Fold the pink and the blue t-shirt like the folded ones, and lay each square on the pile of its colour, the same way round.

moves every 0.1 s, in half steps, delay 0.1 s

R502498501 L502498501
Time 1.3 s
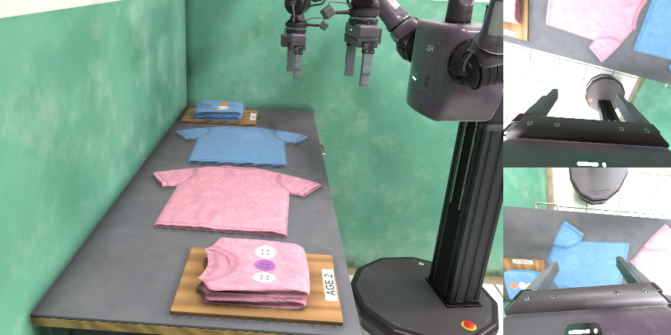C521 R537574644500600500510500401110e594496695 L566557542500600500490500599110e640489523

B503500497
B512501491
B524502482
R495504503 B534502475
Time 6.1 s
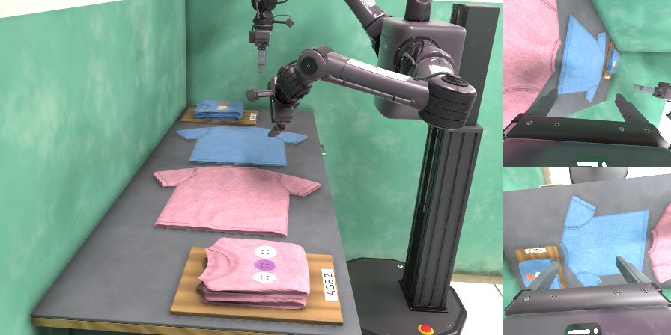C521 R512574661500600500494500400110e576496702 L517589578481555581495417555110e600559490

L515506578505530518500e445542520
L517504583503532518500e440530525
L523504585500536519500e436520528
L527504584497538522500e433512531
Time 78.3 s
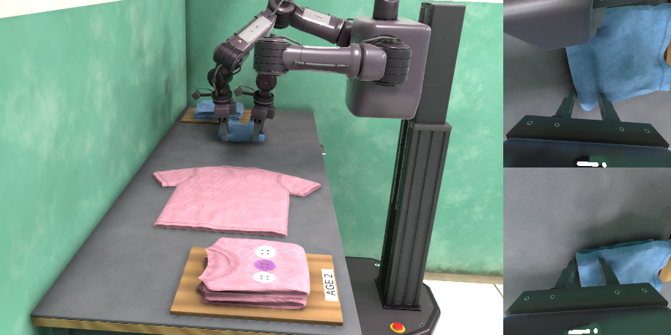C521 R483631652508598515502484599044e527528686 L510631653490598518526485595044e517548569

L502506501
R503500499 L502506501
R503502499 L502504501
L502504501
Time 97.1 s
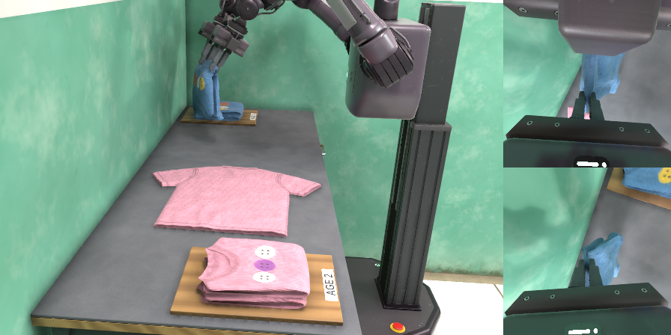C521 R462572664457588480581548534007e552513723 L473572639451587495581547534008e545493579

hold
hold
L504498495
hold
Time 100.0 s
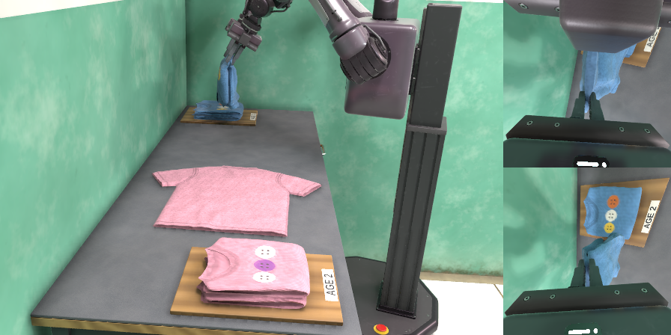C521 R485572711452588495588548506007e589513737 L487572684452587511588548505008e535493604

B500500450
L499498496 B500500462
B500500477
hold
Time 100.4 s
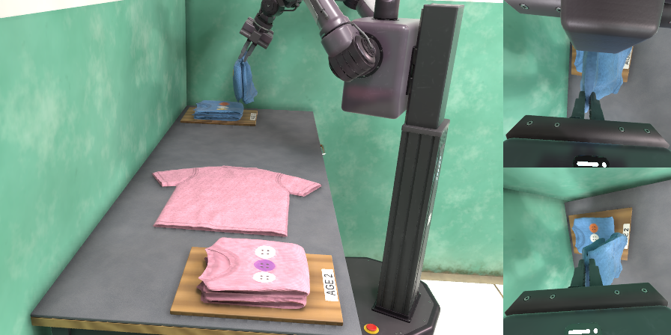C521 R497572726452588501588548495007e604513739 L496572699454587517588548494008e534493613

hold
hold
hold
hold
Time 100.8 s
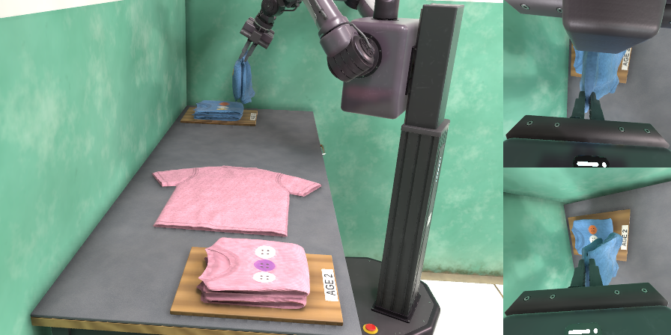C521 R497572726452588501588548495007e604513739 L495572699454587517588547494008e534493613

R503498499
hold
L499498496
hold
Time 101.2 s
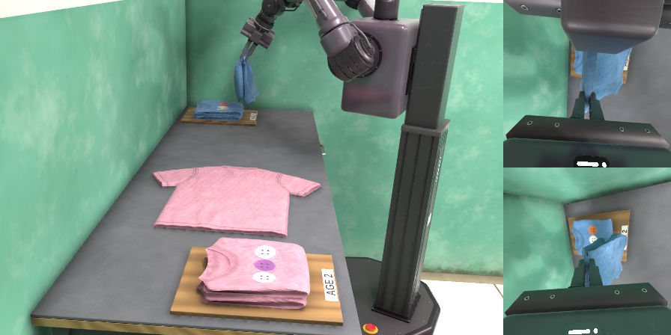C521 R497572726452588501588548495007e604513739 L495572699454587517588548494008e534493613

hold
hold
hold
hold
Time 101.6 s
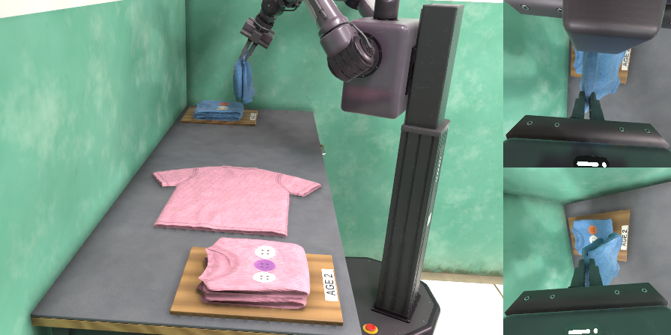C521 R497572726452588501588548495007e604513739 L495572699454587517588548494008e534493613

hold
hold
hold
hold
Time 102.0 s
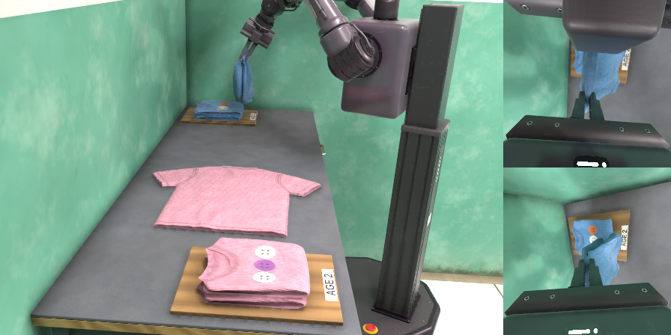C521 R497572726452588501588548495007e604513739 L495572699454587517588548494008e534493613

R489498503501502503500 L489498503501500503500
R476500509504502508500 L478498510504500508500
R468500515503502509500 L470498514503500509500
R465498518501500509500 L466498514501500511500
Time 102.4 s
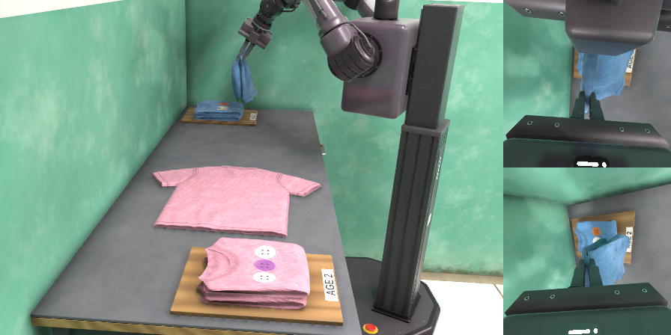C521 R492572728448586503585552495007e602514739 L491572701450585518586551495008e534494615

R463500517501498511500 L463500516501500511500
R458500518500498513500 L459500516502498513500e487528527
R454498519500500513500 L457500517502498513500e481536527
R452500518502500513500 L455500517500498513500e483538528
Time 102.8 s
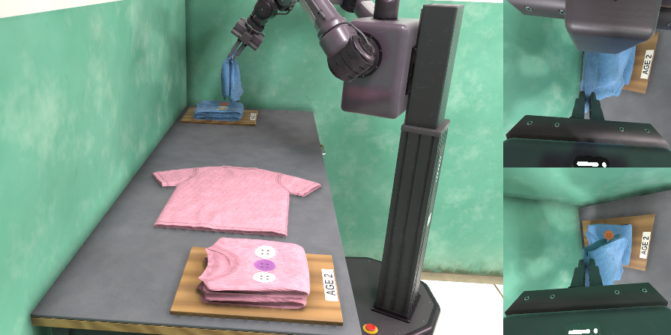C521 R484572733442582502582558496007e600516739 L483572705444581518582558496008e533498619

R451502516502500513500 L451500514500498513500e483536526
R451502514500500513500 L452502512502500513500e484534524
R450502511500500515500 L451502509501500515500e487532521
R449502509501500515500 L449502507501500515500e487534521
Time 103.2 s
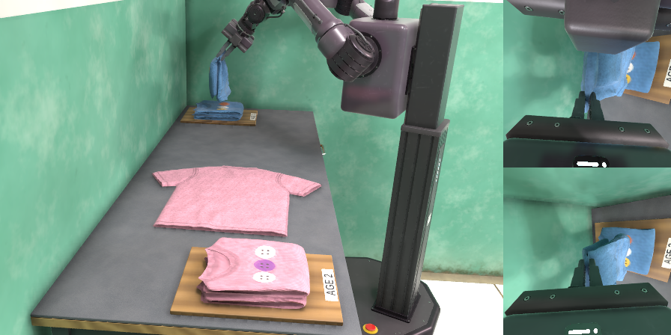C521 R471573737434575502575566497007e593520738 L470573710435574518575566497008e529506625

R449504507502500513500 L449504507500500513500e484538518
R450508505500500513500 L450508505500500513500e482542517
R452510506500500513500 L453510504502500513500e481542515
R454512506503500511500 L455514504501500511500e483542513
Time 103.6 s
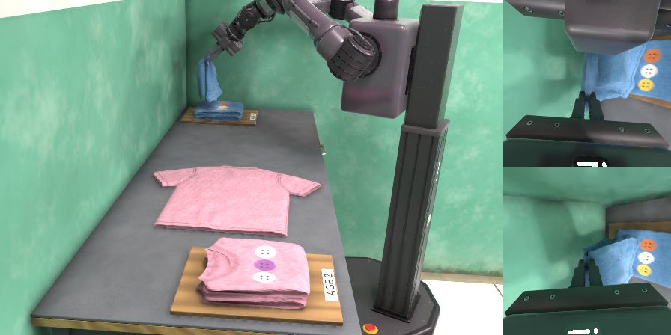C521 R460576739427569502569573497007e587525736 L459575712429568518568573498008e525514628

R456512505501500511500 L457514503501500511500e483542513
R461514502501500511500 L460514502501500511500e484544510
R464514501501500509500 L463514498501500509500e486540510
R466512500501500509500 L467512498501500509500e487538508
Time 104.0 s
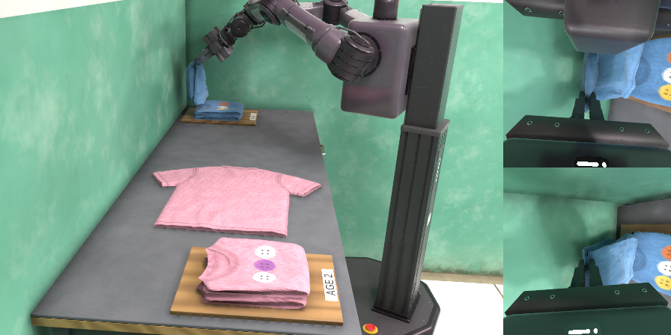C521 R450579740423564502564577498007e580529733 L450579713424563518563577498008e521522629

R471510499499502508500 L472510497e491534510
R479510500500502506500 L476510496500500506500e495530509
R490502499 L489504496e498522508
L499500496
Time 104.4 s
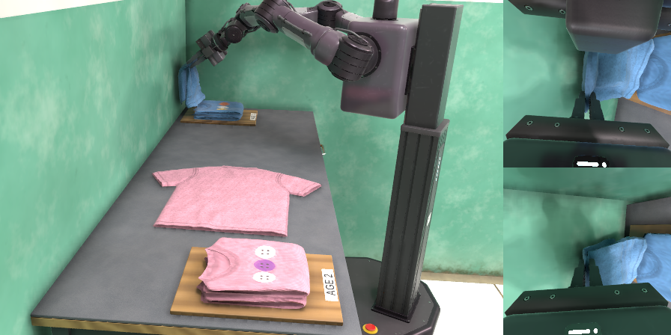C521 R445582741420560503560580498007e577532731 L444582713422559518560580498008e519526630

hold
hold
hold
L501498496
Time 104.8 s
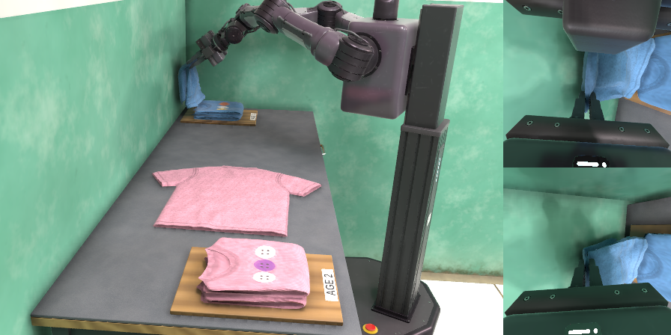C521 R445581741420560503560580498007e577532732 L444581713422559518560580498008e519526630

hold
hold
R501498496
hold
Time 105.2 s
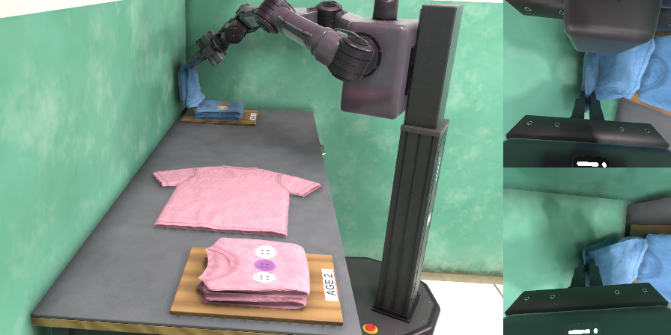C521 R445581741420560503560580498007e577532731 L444581713422559518560580498008e519526630

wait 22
R508506496 L508504494501500498500
R514512496501498498500 L515512492
R520516496501498496500 L519516493501500496500
R524516497500500494500 L523518495499500496500
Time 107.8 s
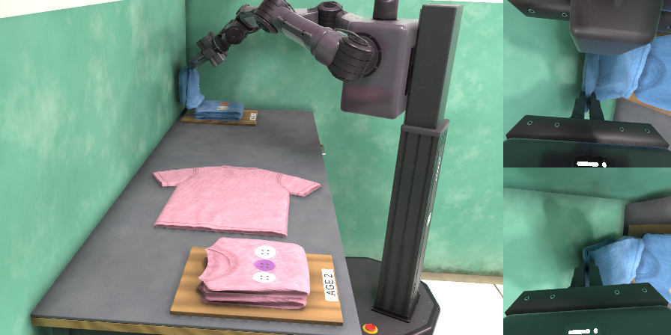C521 R447584740421561502561579498007e578533733 L446584713423561518561579498008e519526629

R528520498500502494500 L527520494500500494500
R530522497500500494500 L531522495500500494500
R535526497501500492500 L533524494499500491500
R537526495501500490500 L538528493499500489500
